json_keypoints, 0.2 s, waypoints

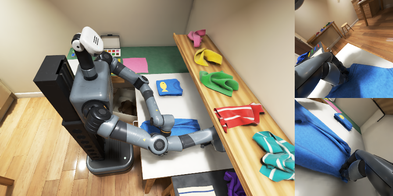R 700 -239 817, 5 -1 -100, 14 99 0, 0, tips 15 49 122, 24 51 124, 6 50 125, -13 48 121. L 395 -274 821, 0 0 -100, 25 97 0, 0, tips 16 -37 124, 24 -52 126, 6 -52 126, -13 -48 122. Base. Camera 230 -573 1721, 13 63 -77, 99 -14 5
{"right": {"points": [693.8, -238.2, 937.2, 698.9, -248.7, 817.4, 701.7, -228.9, 817.4], "thumb": [14.8, 48.6, 121.8], "index": [23.8, 50.8, 124.3], "middle": [5.6, 50.5, 124.5], "ring": [-12.6, 47.7, 121.2]}, "left": {"points": [395.3, -274.6, 940.6, 397.2, -264.6, 820.7, 392.3, -284.0, 820.6], "thumb": [15.9, -37.2, 124.2], "index": [23.9, -52.4, 125.5], "middle": [5.6, -52.5, 125.9], "ring": [-12.6, -48.0, 121.6]}, "base": [0.0, 0.0, 0.000]}

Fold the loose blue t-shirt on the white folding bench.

{"right": {"points": [694.0, -239.5, 937.5, 699.1, -248.9, 817.5, 702.0, -229.1, 817.8], "thumb": [22.8, 81.3, 101.8], "index": [21.9, 30.0, 113.1], "middle": [5.6, 38.7, 117.8], "ring": [-13.1, 48.3, 121.2]}, "left": {"points": [398.0, -271.1, 944.4, 399.2, -262.7, 824.3, 394.6, -282.2, 824.6], "thumb": [22.1, -77.6, 102.8], "index": [22.0, -27.6, 113.4], "middle": [5.6, -38.2, 118.5], "ring": [-12.2, -48.3, 120.9]}, "base": [0.2, 0.0, 0.000]}
